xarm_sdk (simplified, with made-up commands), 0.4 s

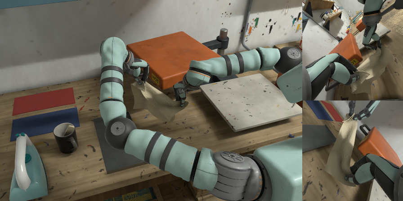R 513 183 153, -8 -1 -100, 98 16 -8, 1, tips 14 28 105, 18 42 105, 3 42 106. L 586 312 236, 2 -8 -100, -42 90 -8, 1, tips 13 -30 103, 17 -43 104, 3 -45 105. Camera -271 556 832, 75 -24 -61, -32 -95 -1
right.set_servo_cartesian([513.2, 183.4, 153.0, -175.4, 0.0, 99.3])
right.set_gripper_position(13)
right.move_thumb(13.6, 28.4, 104.9)
right.move_index(17.9, 42.2, 105.5)
right.move_middle(3.5, 42.3, 105.6)
left.set_servo_cartesian([585.5, 311.8, 235.7, -175.3, -0.8, -155.1])
left.set_gripper_position(15)
left.move_thumb(12.7, -30.0, 103.3)
left.move_index(17.4, -43.2, 104.3)
left.move_middle(3.0, -44.7, 104.8)

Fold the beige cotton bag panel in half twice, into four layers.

right.set_servo_cartesian([512.3, 193.6, 160.4, -176.6, 0.1, 99.9])
right.set_gripper_position(0)
right.move_thumb(13.2, 31.2, 104.1)
right.move_index(17.7, 40.3, 104.9)
right.move_middle(3.5, 41.6, 105.2)
left.set_servo_cartesian([598.6, 318.4, 246.4, -175.4, -0.4, -153.1])
left.set_gripper_position(0)
left.move_thumb(13.2, -33.5, 102.2)
left.move_index(17.2, -40.9, 103.4)
left.move_middle(3.1, -43.7, 104.1)
